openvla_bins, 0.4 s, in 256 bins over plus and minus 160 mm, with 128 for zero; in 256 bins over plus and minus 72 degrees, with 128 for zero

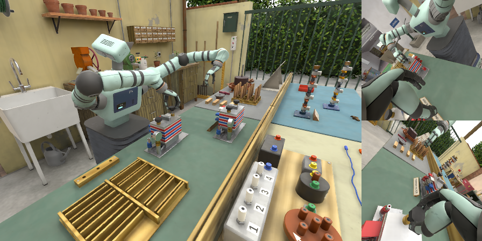R -48 -73 931, 3 90 44, 93 -18 31, 29, tips 13 18 104, 20 60 105, 5 59 105. L 203 -256 1164, 3 90 44, 75 -31 58, 48, tips 13 -9 104, 20 -70 105, 5 -70 105. Base. Camera 537, -3 -90 -44

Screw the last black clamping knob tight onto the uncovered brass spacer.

129 134 131 128 128 128 45 128 128 128 128 128 128 128 128 128 128 128 128 128 128 128 152 128 128 128 128 128 128 128 128 128 128 128 128
